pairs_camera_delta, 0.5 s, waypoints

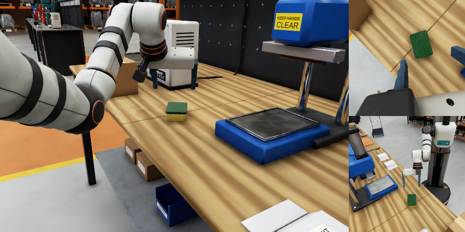R -48 -93 755, 3 59 80, 100 3 -6, 96. Camera 1175, 1 -93 -37

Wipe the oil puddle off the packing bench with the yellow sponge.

done
